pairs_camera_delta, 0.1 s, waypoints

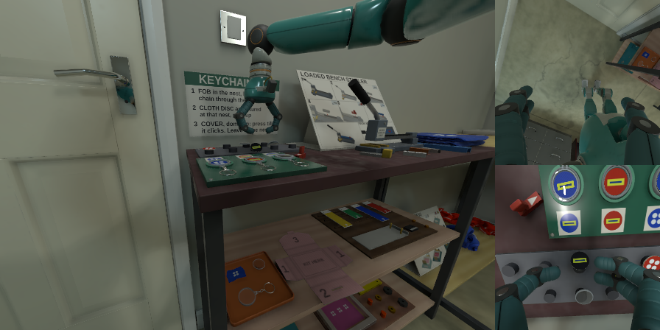R 34 -92 494, 0 97 24, -93 9 -36, 43, tips 0 -31 130, 12 30 131, -12 29 131. L -359 -151 -109, 0 97 25, 70 -18 69, 126, tips 0 75 145, 12 -74 147, -12 -74 147. Base. Head -46 15. Camera 98, 0 -97 -25

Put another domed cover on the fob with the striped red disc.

R: position x=-30 y=-15 z=+58 rotation rx=+0.5 ry=+0.0 rz=+0.0 grip=+1 thumb thumb_x=+0 thumb_y=+0 thumb_z=+0 index index_x=+0 index_y=-1 index_z=+0 middle middle_x=+0 middle_y=-1 middle_z=+0 | L: position x=+0 y=+0 z=+0 | base forward=+0 left=+0 turn_left=+0.0 | head pan=+0.2 tilt=+0.0
